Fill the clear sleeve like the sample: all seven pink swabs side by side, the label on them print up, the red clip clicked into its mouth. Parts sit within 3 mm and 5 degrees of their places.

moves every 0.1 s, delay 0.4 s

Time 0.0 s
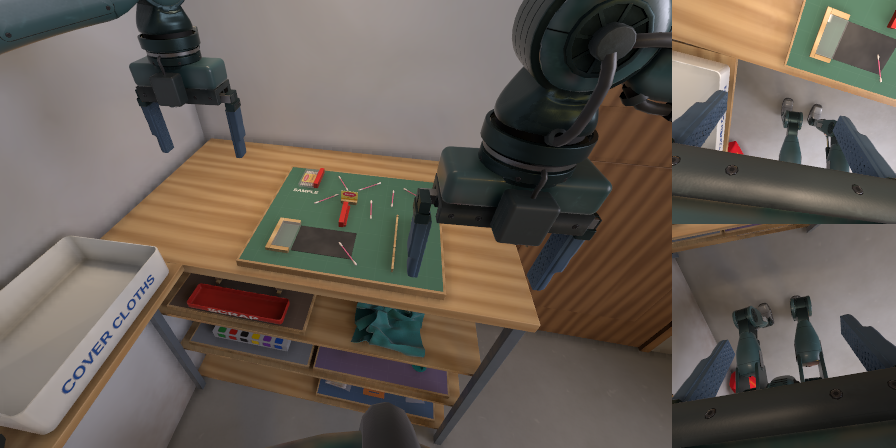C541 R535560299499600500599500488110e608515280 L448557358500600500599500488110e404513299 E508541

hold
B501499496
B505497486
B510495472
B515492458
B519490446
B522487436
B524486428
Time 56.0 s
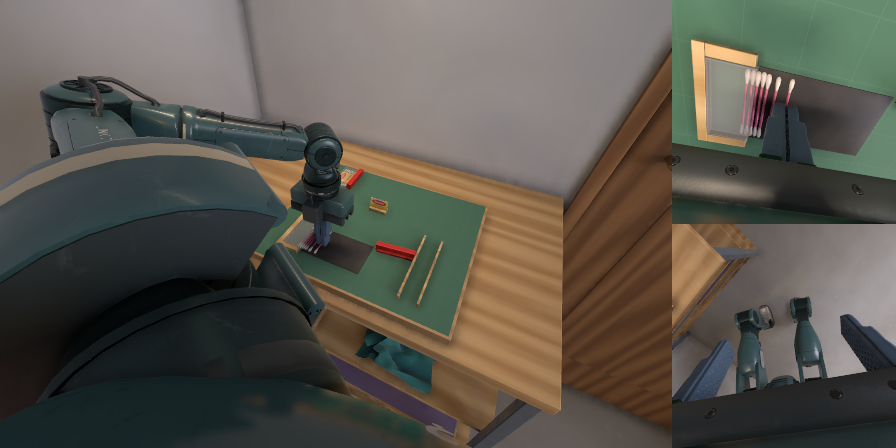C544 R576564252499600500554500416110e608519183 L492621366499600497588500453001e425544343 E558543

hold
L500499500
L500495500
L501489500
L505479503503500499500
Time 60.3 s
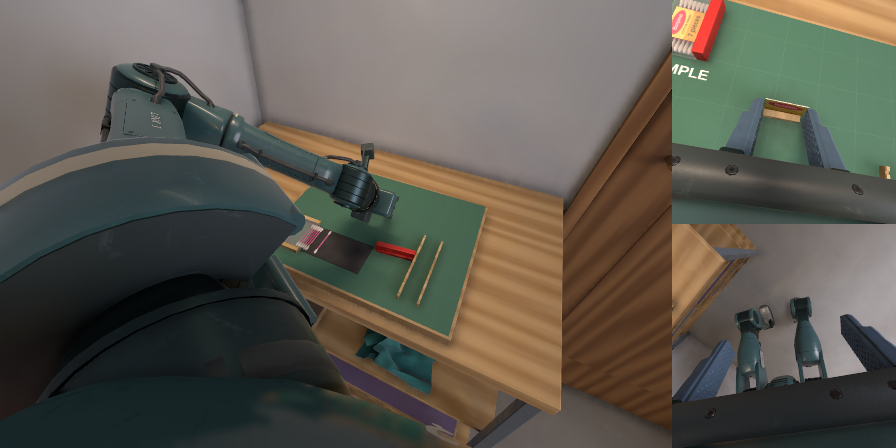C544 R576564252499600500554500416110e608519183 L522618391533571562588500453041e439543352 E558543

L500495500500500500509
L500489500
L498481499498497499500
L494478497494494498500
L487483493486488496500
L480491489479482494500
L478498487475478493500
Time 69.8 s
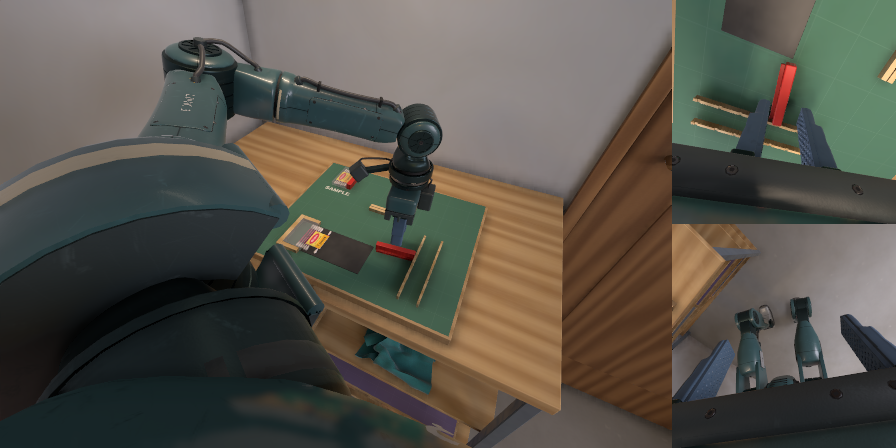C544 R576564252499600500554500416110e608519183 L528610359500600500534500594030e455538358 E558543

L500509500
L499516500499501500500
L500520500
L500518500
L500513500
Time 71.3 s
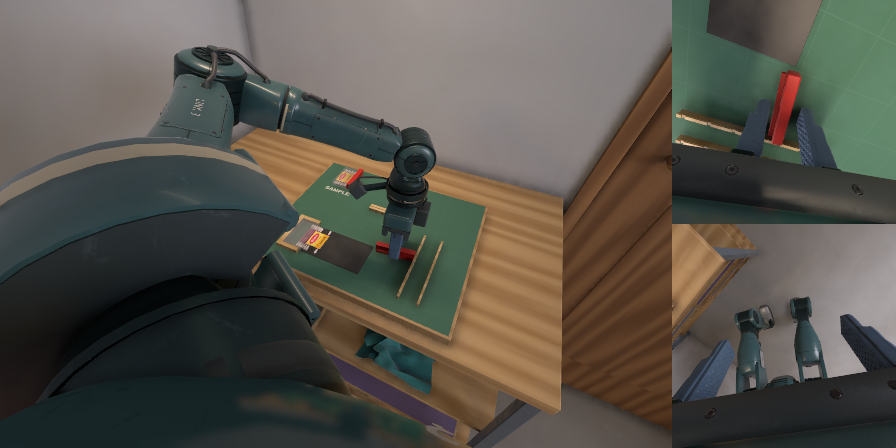C544 R576564252499600500554500416110e608519183 L528619359500600499535501594029e457540358 E558543

L500499500
L500494500
L499488500500501500500
L494482501500509500500
L487481502500519500500
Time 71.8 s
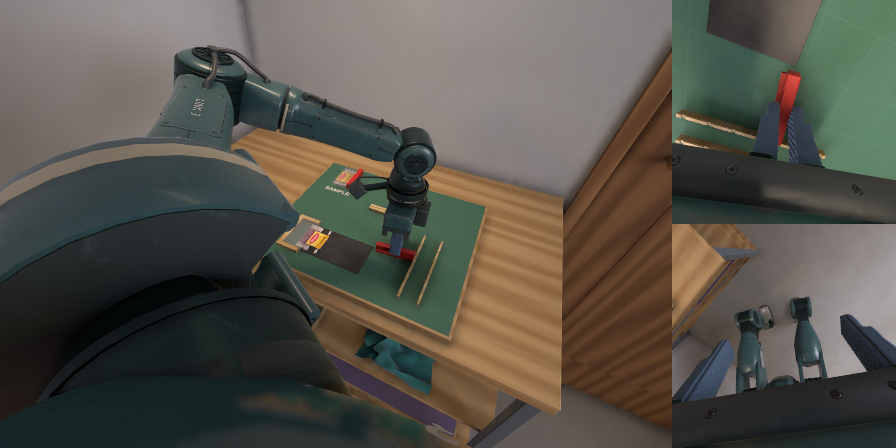C544 R576564252499600500554500416110e608519183 L528619359500600499535501594011e457540358 E558543

L481486503500528500500
L477494503500534501500
L476499503501536501500
L476500503500537500500
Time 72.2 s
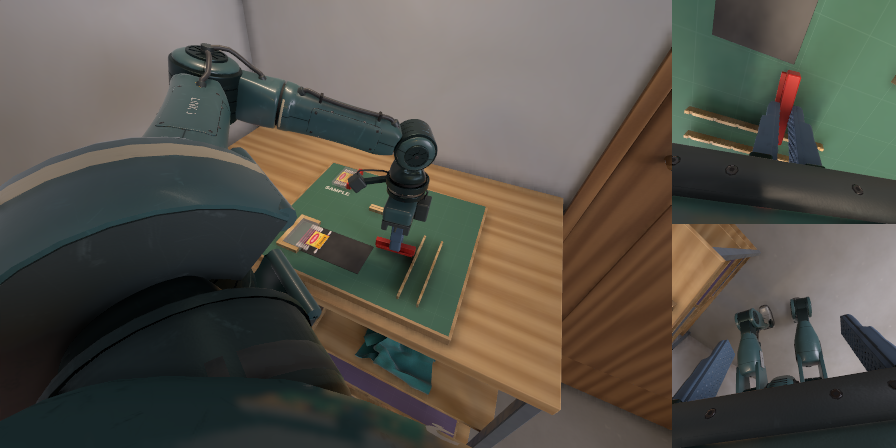C544 R576564252499600500554501416110e608519183 L527615359500600499540501592011e455539358 E558543

L476500503500537500500
L476500503500537500500
L476500503500537500500
L476500503500537500500
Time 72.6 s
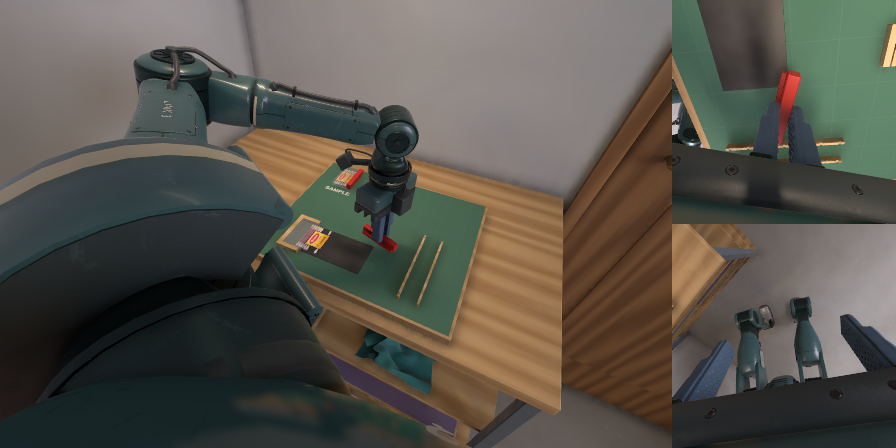C544 R576564252499600500554501416110e608519183 L518611360500600500580501560011e444540354 E558543

L476500503500537501500
L477501503500536501500e480505486
L479506503500533500500e482506487
L482512503500529500500e486505490
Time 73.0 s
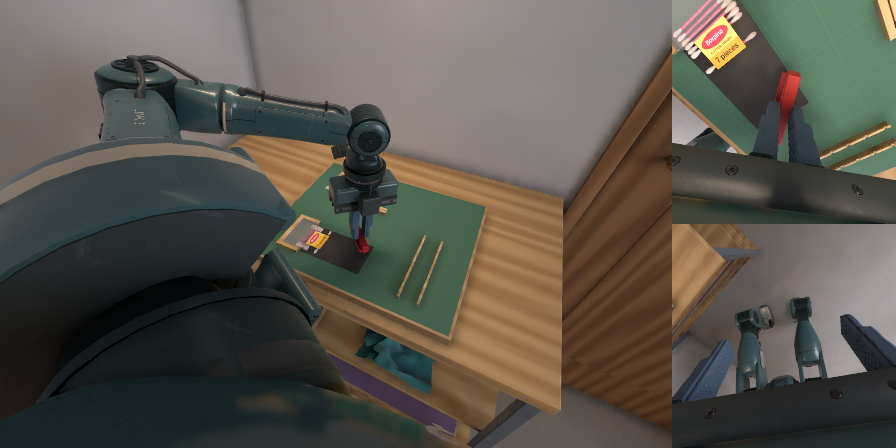C544 R576564252499600500554501416110e608519183 L508611362500600499599500512011e434542350 E558543

L489515502500518500500
L495514501
L499508500500501500500
hold
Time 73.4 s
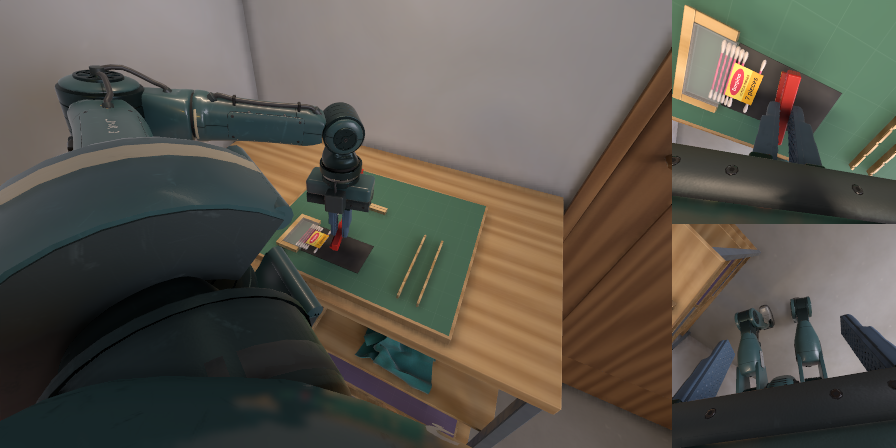C544 R576564252499600500554501416110e608519183 L499612363500600499595500469011e428543346 E558543

hold
L500500500
hold
L497503501
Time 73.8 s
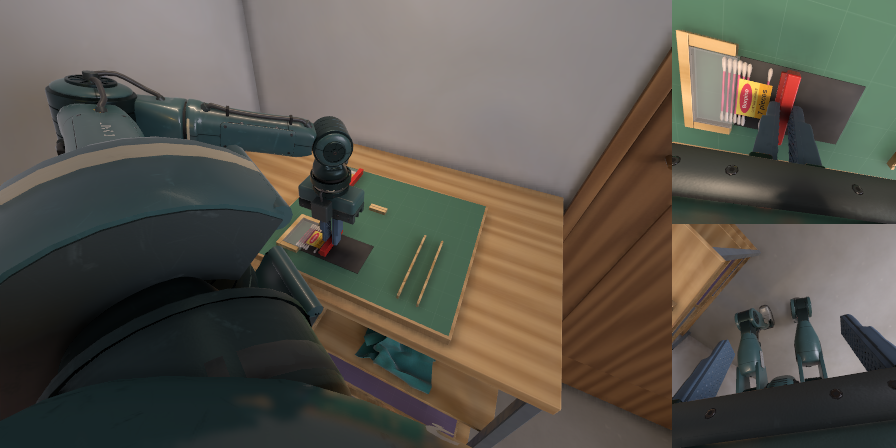C544 R576564252499600500554501416110e608519183 L496617363500600499589500454011e426543345 E558543

L494505502
L492504504
L491502505
L490500505
L490500505
L490500505
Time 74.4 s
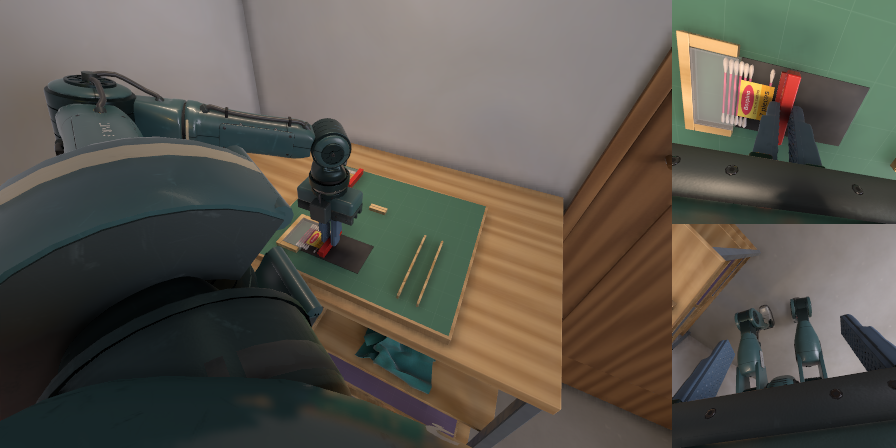C544 R576564252499600500554500416110e608519183 L495618364500600499589500454011e426543344 E558543

L490500506500501501500
L490500505
L492500504500500500500
L494500503
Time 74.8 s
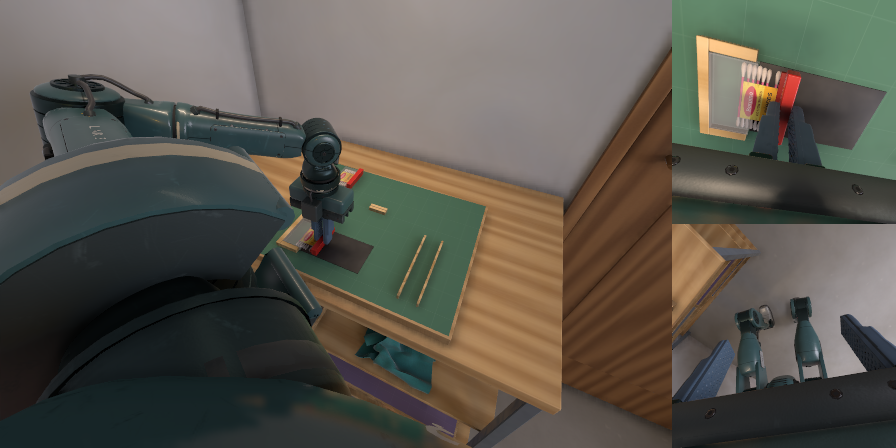C544 R576564252499600500554501416110e608519183 L491619366500600499589500454011e423544342 E558543

L495500503
L497500502
hold
hold
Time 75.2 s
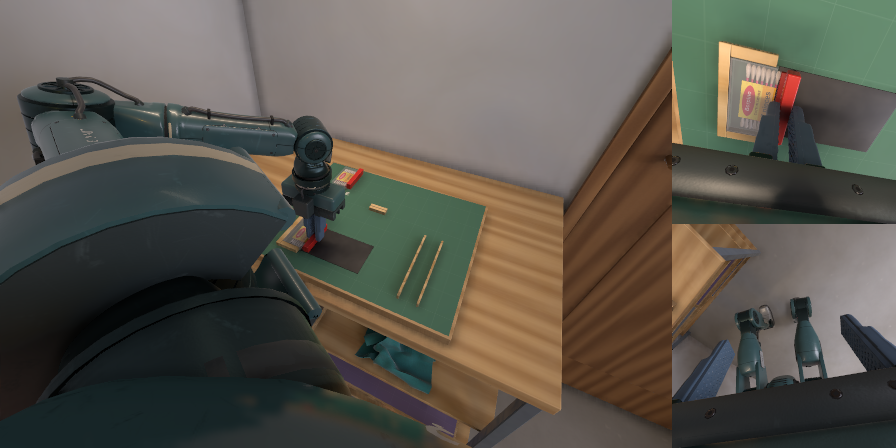C544 R576564252499600500554500416110e608519183 L487619368499600499588500453011e421544340 E558543

L500500500500500500540
L500500500500500500540
L500500500500500500540
L500500500500500500540
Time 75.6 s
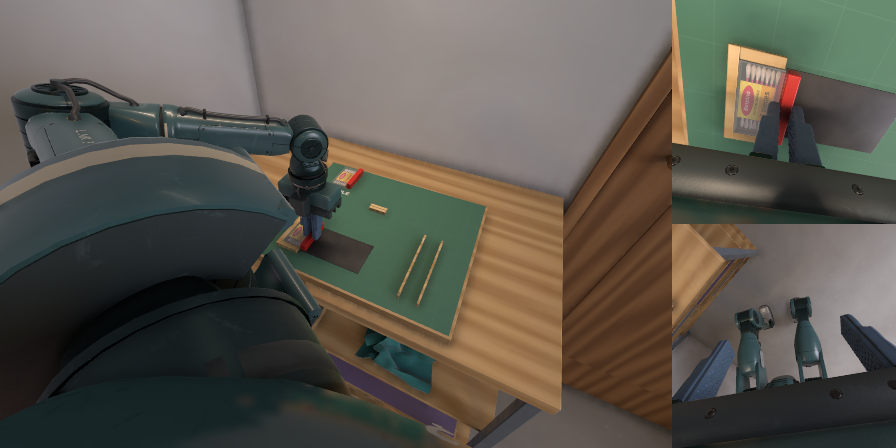C544 R576564252499600500554501416110e608519183 L486619368500600499588500453011e420544340 E558543

L500500500500500500540
L500500500500500500536
hold
hold
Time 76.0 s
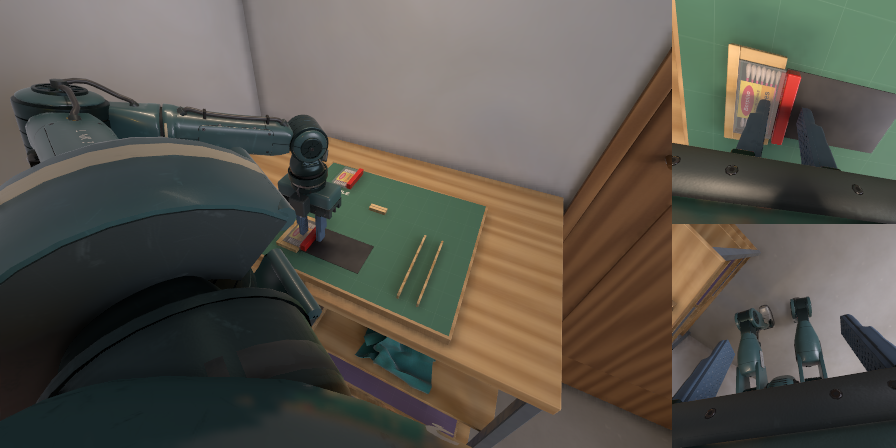C544 R576564252499600500554500416110e608519183 L486619368500600499588500453038e420544340 E558543

hold
hold
hold
hold
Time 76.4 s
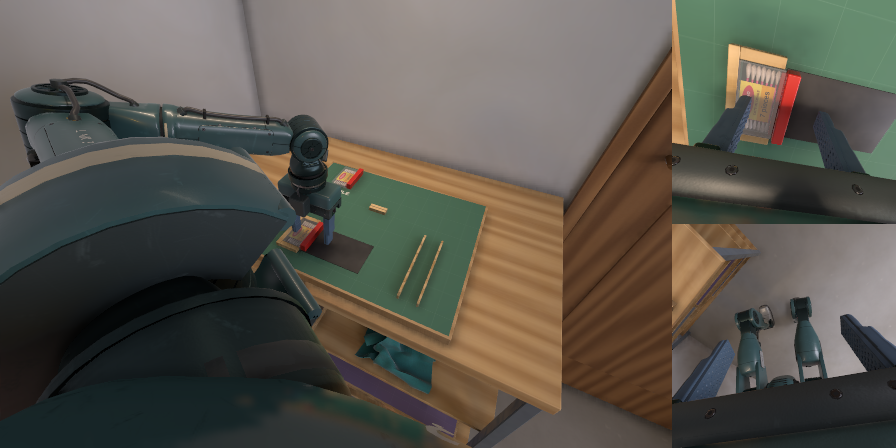C544 R576564252499600500554500416110e608519183 L486619368500600499588500453074e420544340 E558543

L499500501
L497499502
L495499502
L495500503
L494500503
L494500504e495504495
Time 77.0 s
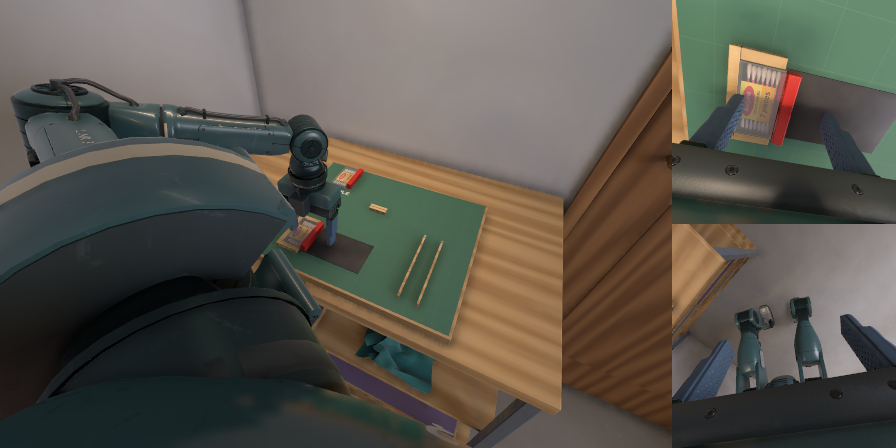C544 R576564252499600500554500416110e608519183 L486619369500600499588500453079e420544339 E558543

L493499503
L494500503
L494501503
L494502504
